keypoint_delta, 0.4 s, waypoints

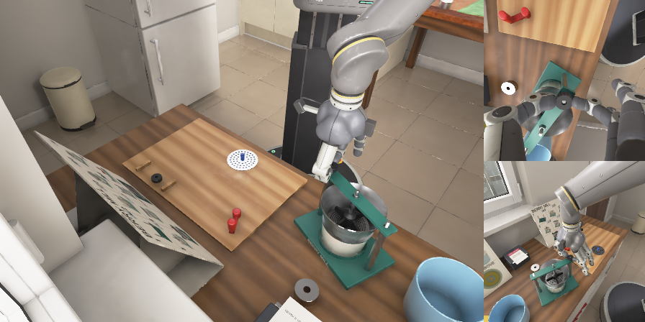R 198 541 565, 1 100 0, 56 0 83, 24, tips 0 -25 157, 30 94 176, 0 22 160, -30 95 176. Base. Camera 1461, 0 68 74, 100 1 0

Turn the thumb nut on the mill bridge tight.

R501500499509499487488499513t500495500i500501500m500505501r500501500 B500500500
